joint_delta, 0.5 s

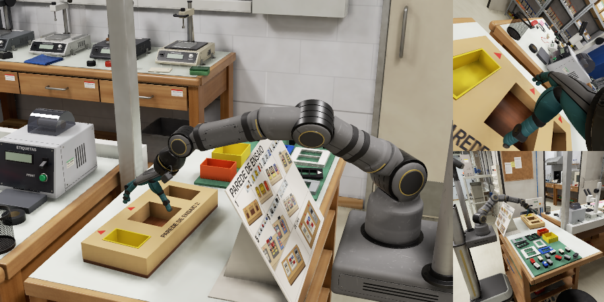R joints -37 51 -40 69 30 34 4, 658 125 87, 0 0 -100, 100 -8 0, 81, tips 12 -23 96, 18 102 96, 3 102 97. Torso joints 586. Base. Camera 26 1351 793, 30 -88 -38, -95 -32 0

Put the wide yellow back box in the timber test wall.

R498502499498499501503500t501500500i500500500m500500500 B499423501
